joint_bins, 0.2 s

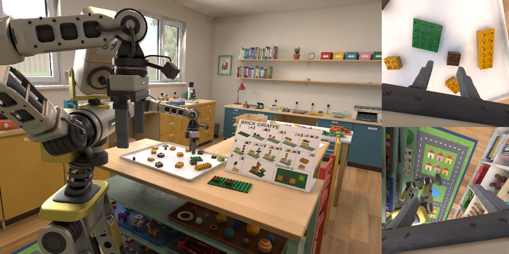R joints 18 134 4 107 139 -99 15, 279 -373 383, 0 0 -100, 0 -100 0, 110. L joints 108 86 -117 94 -89 81 24, 375 500 78, 0 0 -100, 28 -96 0, 48. Torso joints 453. Base. Camera 423 -883 514, -4 98 -21, 100 5 4

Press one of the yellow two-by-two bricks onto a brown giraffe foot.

128 128 128 128 128 128 128 255 126 148 133 120 123 133 123 110 128 128 128 128
